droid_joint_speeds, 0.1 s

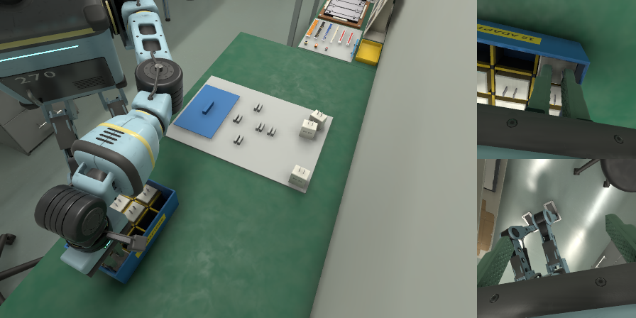R joints 152 75 -75 140 -51 109 -91, 280 -298 258, 0 0 -100, -26 -97 0, 110. L joints 121 0 -85 47 -95 92 85, 649 23 76, 1 -1 -100, 63 -78 1, 13. Torso joints 310. Base. Camera 908 152 682, -51 29 -81, 43 90 5

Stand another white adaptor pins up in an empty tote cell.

[0.00, 0.00, 0.00, 0.00, 0.00, 0.00, 0.00, 0.00, -0.03, -0.01, -0.01, -0.03, -0.01, -0.04, -0.02, 1.00, 0.000, 0.000, 0.000, 0.00]
